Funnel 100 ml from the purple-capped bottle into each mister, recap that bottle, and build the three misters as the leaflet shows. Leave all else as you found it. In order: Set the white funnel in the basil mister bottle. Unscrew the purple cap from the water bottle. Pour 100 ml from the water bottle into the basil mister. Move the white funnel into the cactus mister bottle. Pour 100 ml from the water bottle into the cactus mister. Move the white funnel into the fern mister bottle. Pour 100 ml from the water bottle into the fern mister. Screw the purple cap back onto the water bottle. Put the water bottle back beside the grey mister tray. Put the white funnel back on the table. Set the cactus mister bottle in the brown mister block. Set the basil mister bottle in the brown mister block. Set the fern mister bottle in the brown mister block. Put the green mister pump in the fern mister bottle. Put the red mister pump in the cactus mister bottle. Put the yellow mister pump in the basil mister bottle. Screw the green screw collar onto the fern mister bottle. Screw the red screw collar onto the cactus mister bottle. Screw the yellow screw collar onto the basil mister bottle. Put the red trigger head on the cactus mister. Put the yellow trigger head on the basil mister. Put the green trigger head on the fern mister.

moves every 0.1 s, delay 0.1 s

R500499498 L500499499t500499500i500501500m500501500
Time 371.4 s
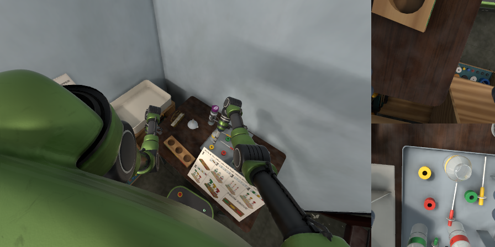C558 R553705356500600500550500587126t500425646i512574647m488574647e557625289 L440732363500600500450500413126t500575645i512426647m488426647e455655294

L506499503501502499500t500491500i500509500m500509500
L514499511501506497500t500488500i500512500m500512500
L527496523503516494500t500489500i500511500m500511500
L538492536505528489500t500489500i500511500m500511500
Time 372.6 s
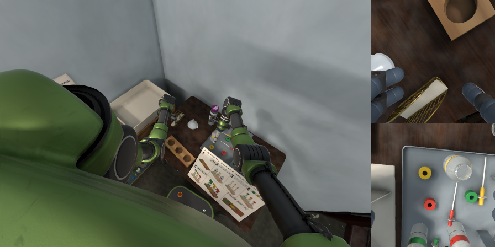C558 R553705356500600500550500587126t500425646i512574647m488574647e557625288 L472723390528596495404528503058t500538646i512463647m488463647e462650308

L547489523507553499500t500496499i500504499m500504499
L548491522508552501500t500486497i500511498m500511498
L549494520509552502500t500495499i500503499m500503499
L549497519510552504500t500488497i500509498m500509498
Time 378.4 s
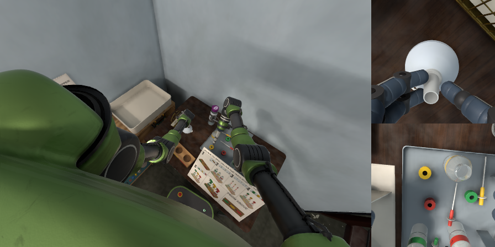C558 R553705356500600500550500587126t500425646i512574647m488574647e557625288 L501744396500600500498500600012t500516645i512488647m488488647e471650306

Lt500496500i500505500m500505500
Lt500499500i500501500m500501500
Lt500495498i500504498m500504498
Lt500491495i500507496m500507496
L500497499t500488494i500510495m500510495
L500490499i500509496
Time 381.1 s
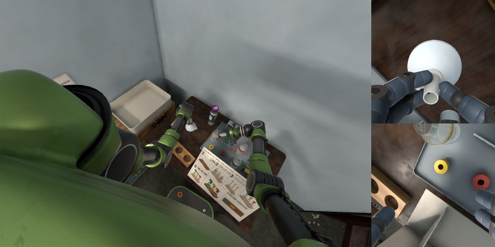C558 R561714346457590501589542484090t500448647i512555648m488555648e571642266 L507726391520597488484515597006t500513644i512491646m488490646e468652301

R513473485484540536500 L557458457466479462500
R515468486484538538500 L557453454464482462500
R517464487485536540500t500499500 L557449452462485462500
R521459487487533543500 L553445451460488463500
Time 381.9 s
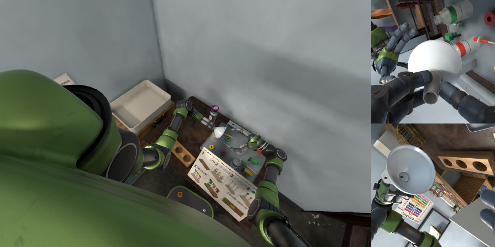C558 R571692339412535533497563423104t500439645i512560647m488560647e571652242 L543695363585527455497588547006t500513644i512491646m488490646e466653299

R526467486498514532500 L526459468480502485500
R516479490499509520500 L515474480489502491500
L507486490494501496500
hold
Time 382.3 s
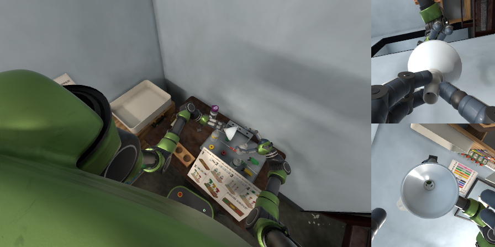C558 R580679335412503548460552424104t500439645i512560647m488560647e568655236 L552680352587497451516596523006t500513644i512491646m488490646e466654296

R500498499
hold
hold
hold
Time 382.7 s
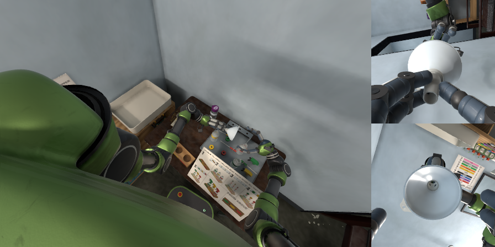C558 R581678335413500550457550425104t500439645i512560647m488560647e567655234 L553679351587495451517596520006t500513644i512491646m488490646e467654296

hold
R498499498
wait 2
R499499499
hold
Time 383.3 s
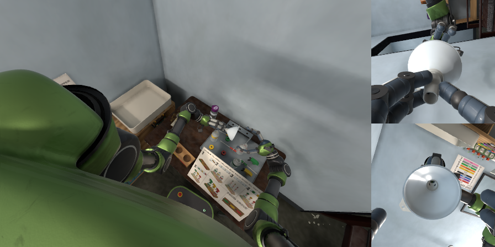C558 R581678334413500550457550425104t500439645i512560647m488560647e567655234 L553679351587495451517596520006t500513644i512491646m488490646e467654296

hold
R496499502
R491499505
R484499511501500501500
R478500514
R477500515
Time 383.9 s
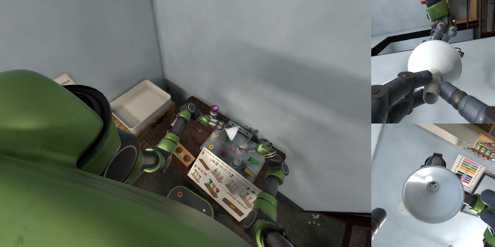C558 R578678337413499550457550425104t500439645i512560647m488560647e567655234 L553679351587495451517596520006t500513644i512491646m488490646e467654296

R479500512501500501500
R484500508
R489499505
R493499503
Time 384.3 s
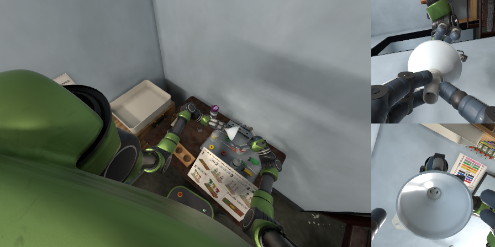C558 R571678341413498549456550425104t500439645i512560647m488560647e565655235 L553679351587495451517596520006t500513644i512491646m488490646e467654296

Lt500490497m500511496
hold
Rt500504500i500496500m500496500
Rt500505500i500495500m500495500
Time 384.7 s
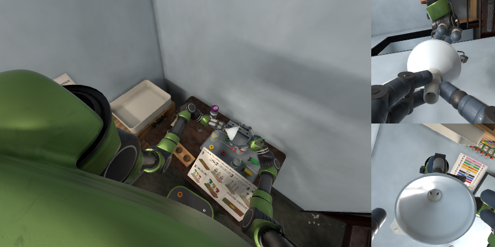C558 R571678341413498550456550426104t500439645i512560647m488560647e565655235 L553679351587495451517596520006t500514645i512491646m488490646e467654296

Rt500505500i500495500m500495500
Rt500505500i500495500m500495500
Rt500505500i500495500m500495500
Rt500505500i500495500m500495500
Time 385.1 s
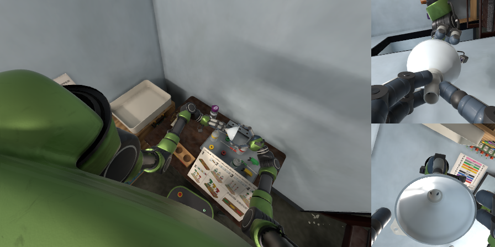C558 R570678341413498550456550426092t500445645i512554646m488554646e565655235 L553679351587495451517596520006t500514645i512491646m488490646e467654296

Rt500505500i500495500m500495500
Rt500505500i500495500m500495500
Rt500501500i500495500m500499500
Rt500502500i500498500m500498500
Rt500507500i500495500m500495500
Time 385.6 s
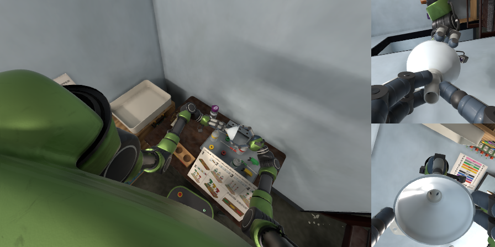C558 R570678341413498550456550426081t500451645i512548646m488550646e565655235 L553679351587495451517596520006t500514645i512491646m488490646e467654296

Rt500512500i500492500m500491500
Rt500513500i500491500m500490500
Rt500513500i500490500m500489500
Ri500489500m500488500
hold
Ri500490500
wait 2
Lt500495498i500504499m500505498
Lt500501500i500501500m500501500
Lt500502500i500499500m500499500
Lt500503500i500497500m500497500
Lt500503500i500496500m500496500
Lt500508500i500490500m500489500
